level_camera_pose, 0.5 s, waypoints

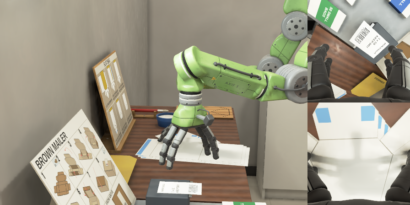R 127 623 1881, 0 100 0, 97 0 -23, 126, tips 18 -101 127, 18 103 128, -18 103 128, -18 -102 128. L 95 467 1294, 0 100 0, -86 0 -51, 126, tips 18 74 147, 18 -74 147, -18 -74 147, -18 74 147. Base. Camera 617, 0 24 97, 100 0 0
R532656720500600500597500477126t500500500i500500500m500500500r500500500 L524617573500600500414500449126t500500500i500500500m500500500r500500500 B500500500

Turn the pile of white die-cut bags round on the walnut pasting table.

R541658716500600500584500446126t500499500i500499501m500498501r500500501 L523617574500600500438500421126
